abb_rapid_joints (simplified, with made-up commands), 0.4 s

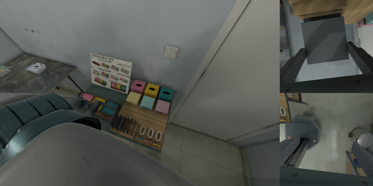R joints 105 69 -70 139 -60 107 -105, 351 -329 551, 0 0 -100, 0 -100 0, 128. L joints -28 67 -24 89 156 -62 43, 273 366 125, 19 -94 -27, 98 20 0, 103. Torso joints 922. Base. Camera 116 39 837, 50 30 -81, 52 -86 0
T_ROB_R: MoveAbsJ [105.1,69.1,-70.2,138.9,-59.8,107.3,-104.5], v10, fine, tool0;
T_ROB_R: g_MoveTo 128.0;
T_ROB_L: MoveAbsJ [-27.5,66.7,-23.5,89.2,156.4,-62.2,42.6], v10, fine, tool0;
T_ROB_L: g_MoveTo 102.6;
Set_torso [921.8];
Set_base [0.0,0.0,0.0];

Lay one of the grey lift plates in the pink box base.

T_ROB_R: MoveAbsJ [105.1,69.0,-70.2,138.8,-59.8,107.3,-104.5], v10, fine, tool0;
T_ROB_L: MoveAbsJ [-45.6,75.9,-3.8,95.8,149.1,-53.8,51.5], v200, fine, tool0;
T_ROB_L: g_MoveTo 90.4;
Set_base [0.0,0.1,0.0];
